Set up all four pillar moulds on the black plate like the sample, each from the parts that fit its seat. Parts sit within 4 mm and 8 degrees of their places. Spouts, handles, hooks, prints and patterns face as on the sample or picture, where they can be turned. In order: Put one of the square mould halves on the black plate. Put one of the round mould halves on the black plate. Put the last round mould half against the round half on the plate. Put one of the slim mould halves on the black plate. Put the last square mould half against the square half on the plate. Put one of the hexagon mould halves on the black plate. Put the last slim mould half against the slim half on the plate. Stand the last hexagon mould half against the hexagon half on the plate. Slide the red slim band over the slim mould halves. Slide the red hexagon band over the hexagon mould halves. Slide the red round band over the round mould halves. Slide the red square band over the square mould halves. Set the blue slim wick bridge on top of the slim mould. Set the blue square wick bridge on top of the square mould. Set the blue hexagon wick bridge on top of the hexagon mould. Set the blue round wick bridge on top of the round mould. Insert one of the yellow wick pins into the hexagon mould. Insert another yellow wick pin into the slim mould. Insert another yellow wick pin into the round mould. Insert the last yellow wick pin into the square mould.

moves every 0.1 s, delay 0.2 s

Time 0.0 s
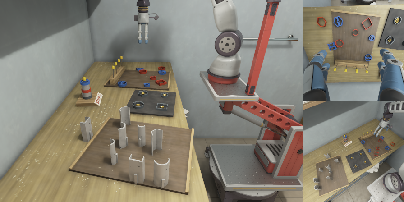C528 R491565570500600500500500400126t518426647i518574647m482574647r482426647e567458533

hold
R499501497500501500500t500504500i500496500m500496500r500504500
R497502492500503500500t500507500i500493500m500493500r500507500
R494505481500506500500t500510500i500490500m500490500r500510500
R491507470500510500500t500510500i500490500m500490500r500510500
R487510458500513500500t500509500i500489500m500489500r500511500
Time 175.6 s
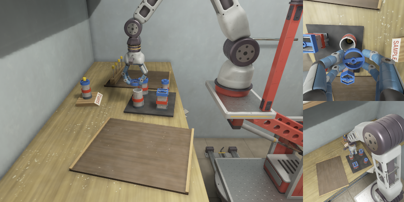C528 R485598480500600500401500514041t519472646i518529646m482528646r482472646e549465479

R505499488500508499500
R503500494500504499500
R501500497500502500500
hold
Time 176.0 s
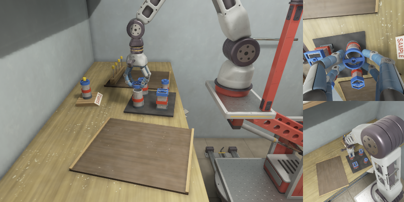C528 R487597474500600500404500528041t519472646i518529646m482528646r482472646e551464476

hold
hold
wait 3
R500504501500499500500
R500508501
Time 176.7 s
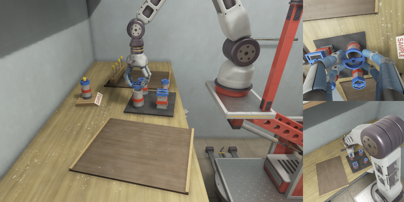C528 R488597473500600500404500529041t519472646i518529646m482528646r482472646e551464475

R500511501499499500500
R499511501499499501500
R499510501500499501500
R500509500
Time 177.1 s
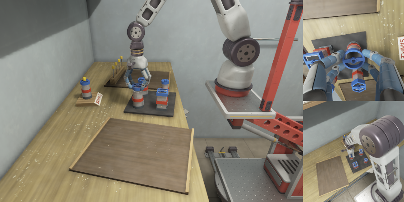C528 R488601474500600499404500528041t519472646i518529646m482528646r482472646e549465476

R500508500
R500507500
R500504500
hold
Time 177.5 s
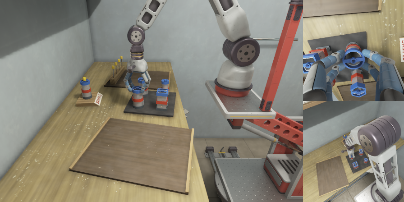C528 R487604474499600500404499527041t519472646i518529646m482528646r482472646e547467476

hold
Rt500504499i500493498m500494498r500505499
Rt500501500i500498500m500498500r500502500
Rt500499500i500501500m500501500r500499500
R500499500
R500498500t500499500i500501500m500501500r500499500
R500495500t500499500i500501500m500501500r500499500
R500490500t500497500i500503500m500503500r500497500
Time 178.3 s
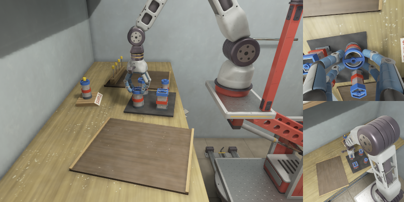C528 R487605474499600500404499527043t519471646i518530646m482530646r482471646e546467476

R500486502t500493500i500508500m500507500r500493500
R496484509t500493500i500507500m500507500r500493500
R490486519500501500500
R483491533500503500500
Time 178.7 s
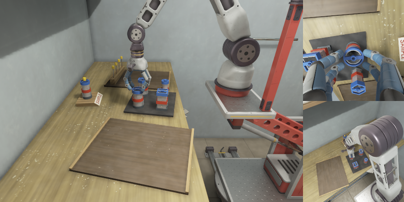C528 R487601474499600500404499527049t519468646i518533646m482532646r482468646e549466476

R478496544500504499500
R474499551500505500500
R473499553500505500500
R473499554500505500500
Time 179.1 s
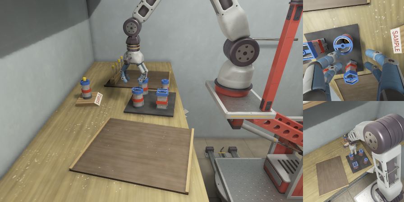C528 R481597486500600499405500531059t519463646i518538646m482537646r482463646e547466481

R472499555501504500500
R473499555501504500500
R473499554501505500500
R473499554500505500500
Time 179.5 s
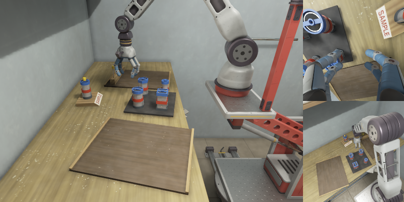C528 R470597507500600499407500537059t519463646i518538646m482537646r482463646e540472492

R472499553501505500500
R472499554501505500500
R473499552501505500500
R477499547500504500500
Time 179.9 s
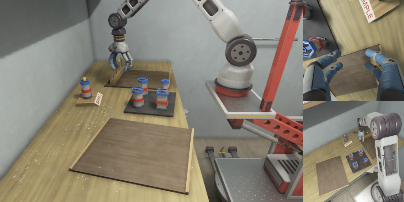C528 R459596529500600499410501543059t519463646i518538646m482537646r482463646e533481503

R481499538500503500500
R486499526
R491500517501501501500
R496500507
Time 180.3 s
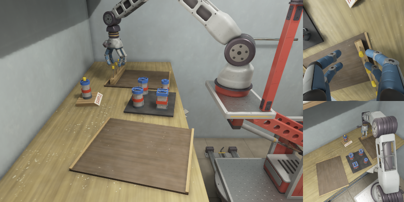C528 R450596548501600499412501548059t519463646i518538646m482537646r482463646e527492513

hold
R500500500
hold
hold
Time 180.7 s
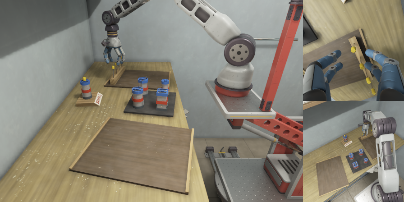C528 R447596553500600500413500549059t519463646i518538646m482537646r482463646e525495515

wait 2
R500502500t500503500i500497500m500497500r500503500
R500503500t500505500i500495500m500495500r500505500
R500506500
R500507500t500505500i500495500m500495500r500505500
R500508500t500504500i500495500m500495500r500504500
R500507500t500504500i500495500m500495500r500505500
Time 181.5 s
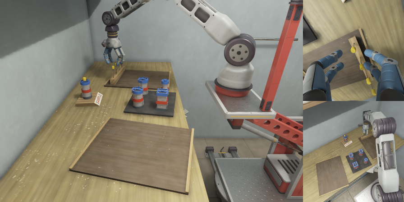C528 R447597553500600500413500549051t519467646i518534646m482534646r482467646e525495515

R500507500t500504500i500495500m500495500r500504500
R500507500t500504500i500495500m500495500r500504500
R499506500t500504500i500495500m500495500r500504500
R499505500t500504500i500495500m500495500r500504500
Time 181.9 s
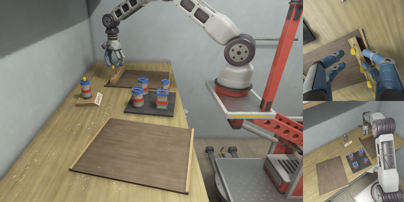C528 R447600553500600500413500549042t519471646i518529647m482528646r482471646e524497515

Rt500504500i500495500m500495500r500504500
R500502500t500504500i500495500m500495500r500504500
Rt500504500i500495500m500495500r500504500
Rt500504500i500495500m500495500r500504500
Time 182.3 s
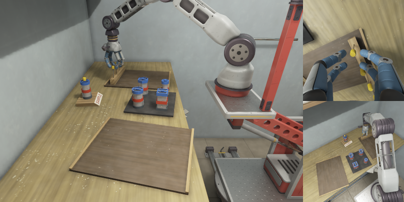C528 R447602553500600500413500549031t519476646i518523646m482523646r482476646e524498516

Rt500504500i500495500m500495500r500504500
Rt500504500i500495500m500495500r500504500
Rt500504500i500495500m500495500r500504500
Rt500504500i500495500m500495500r500504500
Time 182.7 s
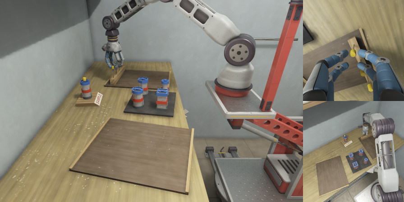C528 R447602553500600500413500549021t519481646i518518646m482517646r482480646e524498516

Rt500504500i500495500m500495500r500504500
Rt500499500i500499500r500504500
Rt500499500r500504500
Ri500500499r500504500
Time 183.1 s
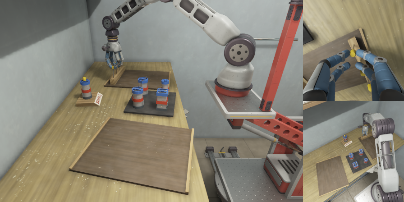C528 R447602553500600500413500549013t519485647i518514647m482512647r482485646e524498516

Rt500503499i500496498m500498499r500501499
Rt500507498i500490497m500492497r500506498
Rt500510496i500485494m500487494r500511495
Rt500510496i500484494m500487494r500512495
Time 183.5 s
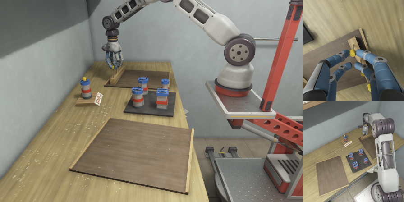C528 R447602553500600500413500549013t519485646i518513646m482509646r482489646e524498516

Rt500511496
hold
hold
R501493500
R501485499
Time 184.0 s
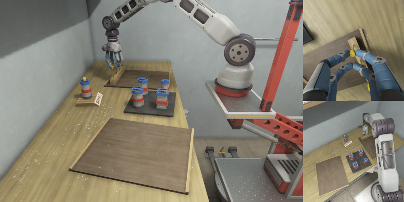C528 R447602553500600500413500549010t519486646i518512646m482504644r482492644e524498516

R501471499
R502463498
R509464492
R519472483
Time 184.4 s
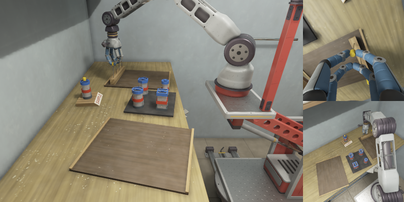C528 R447595552500600500413500549010t519486646i518512646m482504644r482492644e525495515

R531480472
R539484465
R543486461
R544487461
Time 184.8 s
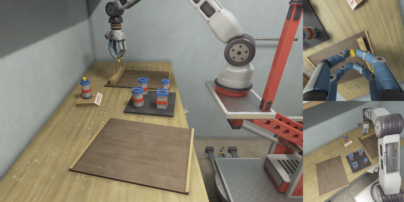C528 R456584545500600500413500549010t519486646i518512646m482504644r482492644e533484510

R544487460
R544487460
R544486461
R543487462
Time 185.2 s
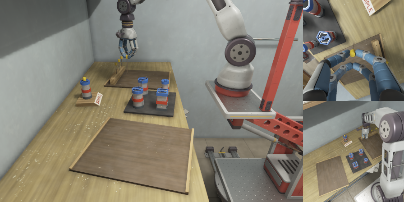C528 R474579529499600500413499549010t519486646i518512646m482504644r482492644e548469500

R538491466
R532495471
R522498480
R514499487
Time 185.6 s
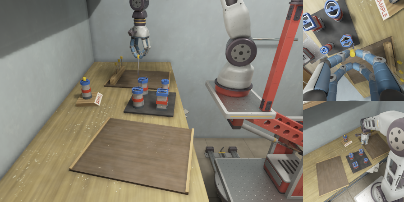C528 R490574514499600500413499549010t519486646i518512646m482504644r482492644e564459490

R506500494
hold
hold
hold
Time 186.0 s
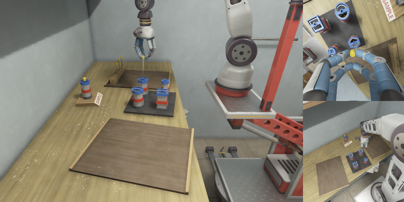C528 R496574509500600500413500549010t519486646i518512646m482504644r482492644e570456487

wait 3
R498502502500500498500
R497504503500500497500
R496507503500500497500
R498508501500500498500
